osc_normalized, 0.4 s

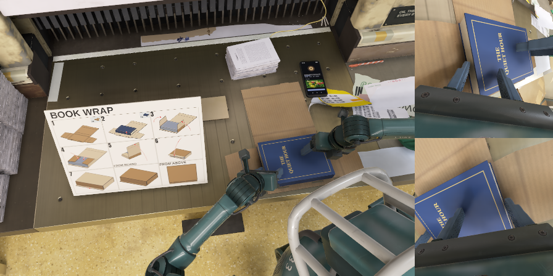R 356 -272 42, 22 12 -97, -48 -85 -21, 79. L 378 -108 39, 23 -71 -67, -63 -63 45, 54. Base. Camera 103 246 1038, 42 -21 -88, -48 -87 -2

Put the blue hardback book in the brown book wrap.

[-0.067, -0.209, 0.139, -0.020, 0.045, 0.045, -0.38, 0.102, 0.178, 0.143, 0.144, 0.066, 0.032, -0.16, 0.000, 0.000, 0.000]
